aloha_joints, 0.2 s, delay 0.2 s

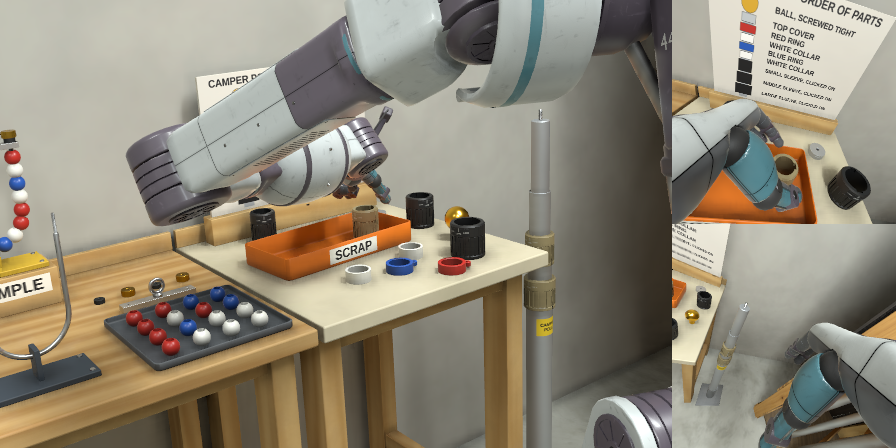R joints 7 106 9 134 70 -56 58, 539 -363 1167, 0 0 -100, 100 0 0, 119, tips 21 -14 152, 30 130 154, 6 130 155. L joints 65 48 -68 101 12 -53 127, 821 191 927, 49 -52 -70, -73 -68 0, 46, tips 21 -13 153, 21 -104 155, 9 -54 91. Torso joints 526. Camera -815 522 1367, 95 -15 -29, -18 -98 -7
[1.133, 0.840, -1.186, 1.760, 0.211, -0.933, 2.220, 0.39, 0.021, -0.013, 0.153, 0.021, -0.104, 0.155, 0.009, -0.054, 0.091, 0.114, 1.846, 0.164, 2.338, 1.219, -0.969, 1.013, 1.00, 0.021, -0.014, 0.152, 0.030, 0.130, 0.154, 0.006, 0.130, 0.155, 0.526]

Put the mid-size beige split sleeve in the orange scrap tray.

[1.134, 0.706, -1.213, 1.824, 0.147, -1.097, 2.253, 0.42, 0.022, -0.010, 0.153, 0.022, -0.106, 0.155, 0.008, -0.054, 0.092, 0.119, 1.845, 0.163, 2.340, 1.219, -0.972, 1.013, 1.00, 0.021, -0.014, 0.152, 0.030, 0.130, 0.154, 0.006, 0.130, 0.155, 0.526]
